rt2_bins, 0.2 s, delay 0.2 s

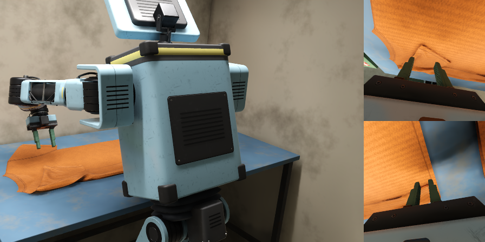R 449 -252 879, -12 2 -99, -9 -100 -1, 21. L 512 240 894, -52 2 -86, -1 -100 -1, 50. Base. Camera -905 753 1437, 73 -63 -27, -64 -77 8

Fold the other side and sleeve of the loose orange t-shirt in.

0 141 128 133 126 124 108 200 141 128 133 127 111 128 139 128 128 128
